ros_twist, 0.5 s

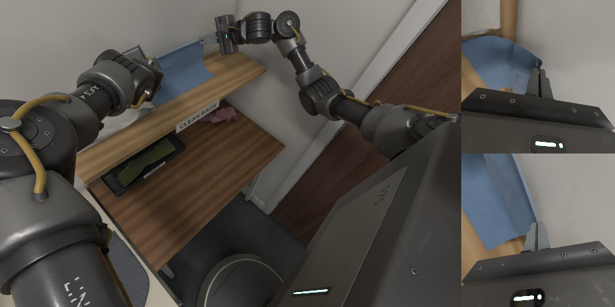R 769 -358 451, 83 31 -46, 52 -14 85, 2. L 770 -116 451, 78 -46 -44, 53 9 85, 2. Camera 224 172 868, 30 -49 -82, -73 -67 13

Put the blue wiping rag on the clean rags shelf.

right_twist: {linear: {x: 0.046, y: -0.001, z: -0.046}, angular: {x: 0.00, y: 0.13, z: 0.00}}
right_gripper: {position: 0.000}
left_twist: {linear: {x: 0.045, y: -0.002, z: -0.047}, angular: {x: -0.01, y: 0.13, z: 0.01}}
left_gripper: {position: 0.001}
